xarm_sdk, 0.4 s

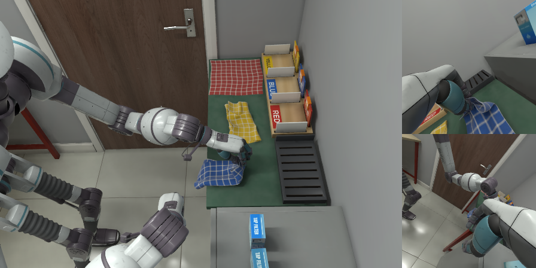R 613 -240 191, 1 0 -100, 0 100 0, 36, tips 21 30 153, 30 86 154, 6 86 155. L 827 45 84, 41 -4 -91, -91 9 -41, 0, tips 17 -45 154, 26 -61 154, 6 -60 154. Base. Camera 781 -648 1125, -8 62 -78, 100 3 -8
right.set_servo_cartesian([613.0, -240.4, 190.5, 179.9, 0.3, 179.9])
right.set_gripper_position(256)
right.move_thumb(21.2, 29.9, 153.0)
right.move_index(29.7, 85.8, 154.1)
right.move_middle(6.1, 86.4, 154.6)
left.set_servo_cartesian([826.7, 44.7, 83.7, -155.7, 0.2, -95.3])
left.set_gripper_position(0)
left.move_thumb(17.2, -45.2, 154.0)
left.move_index(25.9, -61.0, 154.1)
left.move_middle(5.8, -60.1, 154.1)
base.move(0.0, 0.0, 0.0)

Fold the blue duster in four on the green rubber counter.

right.set_gripper_position(258)
right.move_thumb(21.3, 29.9, 153.1)
right.move_index(29.5, 86.2, 154.4)
left.set_servo_cartesian([801.4, 45.0, 96.4, -145.8, -0.2, -95.4])
left.move_thumb(24.5, -74.2, 143.1)
left.move_index(28.6, -44.7, 146.9)
left.move_middle(6.6, -52.8, 150.2)
base.move(0.1, 0.0, 0.0)
